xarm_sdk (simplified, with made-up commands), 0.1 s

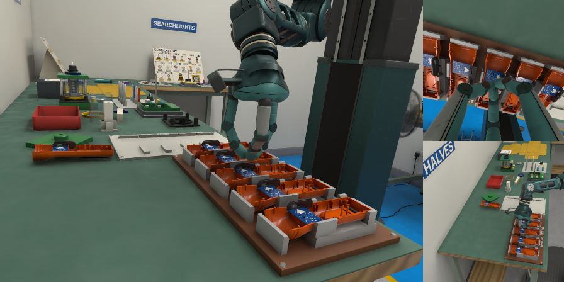R 294 197 72, 0 0 -100, -18 -98 0, 0, tips 0 -4 150, 9 5 151, -9 5 152. Base. Camera 537 634 225, -35 -90 -27, -94 34 8
arm.set_servo_cartesian([293.9, 197.1, 71.9, 180.0, 0.2, -10.3])
arm.set_gripper_position(1)
arm.move_thumb(0.0, -4.5, 150.3)
arm.move_index(9.2, 5.3, 151.3)
arm.move_middle(-8.8, 5.1, 151.6)
base.move(0.0, 0.0, 0.0)

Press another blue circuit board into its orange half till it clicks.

arm.set_servo_cartesian([294.2, 197.5, 72.1, 180.0, 0.2, -10.3])
arm.set_gripper_position(0)
arm.move_thumb(0.0, 0.5, 147.6)
arm.move_index(6.2, 3.7, 149.9)
arm.move_middle(-4.9, 2.5, 149.7)
